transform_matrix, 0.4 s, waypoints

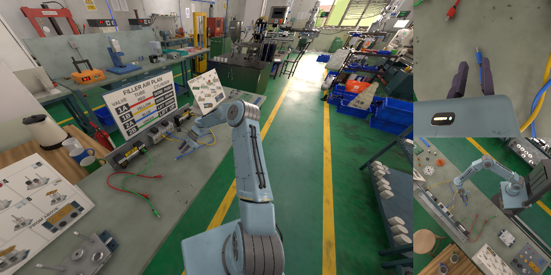R 604 129 59, -22 77 -60, 96 27 -1, 26. Camera 20 159 642, 71 -23 -66, -31 -95 0
matrix: -0.149 0.963 -0.224 0.604 0.577 0.269 0.771 0.129 0.803 -0.014 -0.596 0.059; gripper: 0.026

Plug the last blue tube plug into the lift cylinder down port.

matrix: -0.204 0.935 -0.290 0.595 0.570 0.354 0.742 0.149 0.796 -0.013 -0.605 0.013
